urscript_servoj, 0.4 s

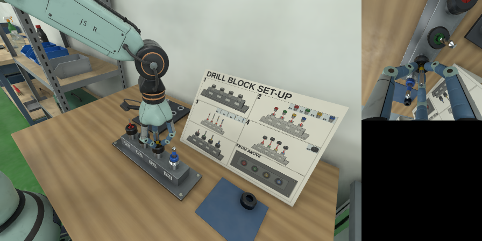R joints 31 8 109 6 55 -32, 358 -212 115, 0 0 -100, 100 -3 0, 17, tips 0 -18 147, 14 6 146, -14 8 146. Torso joints 226. Base. Camera 107 -513 481, 62 51 -59, 65 -76 1
servoj([0.5347, 0.1460, 1.8953, 0.1063, 0.9579, -0.5599])
rq_move(224)
set_thumb([0.000, -0.018, 0.147])
set_index([0.014, 0.006, 0.146])
set_middle([-0.014, 0.008, 0.146])
set_torso([0.226])
set_base([0.000, 0.000, 0.0000])

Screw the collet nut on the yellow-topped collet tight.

servoj([0.5326, 0.1584, 1.8962, 0.1068, 0.9518, 0.3485])
rq_move(218)
set_thumb([0.000, -0.016, 0.146])
set_index([0.016, 0.011, 0.148])
set_middle([-0.017, 0.008, 0.148])
